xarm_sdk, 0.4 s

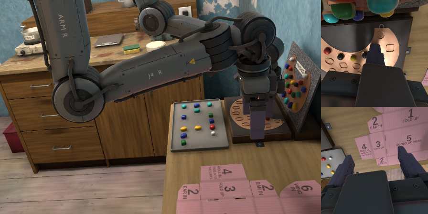R 360 -172 201, 0 0 -100, 0 -100 0, 94. L 453 91 56, 1 -1 -100, -26 -96 0, 0. Base. Camera 247 -813 609, -13 87 -48, 99 7 -13
right.set_servo_cartesian([359.7, -172.4, 200.5, -180.0, -0.1, 0.0])
right.set_gripper_position(850)
left.set_servo_cartesian([452.8, 91.0, 56.1, 179.7, -0.6, -15.3])
left.set_gripper_position(0)
base.move(0.0, 0.0, 0.0)

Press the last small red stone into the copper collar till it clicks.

right.set_servo_cartesian([358.2, -173.0, 201.1, -180.0, 0.0, 0.0])
left.set_servo_cartesian([450.8, 91.5, 58.0, 179.9, 0.2, -14.8])
left.set_gripper_position(199)
base.move(0.1, 0.0, 0.0)
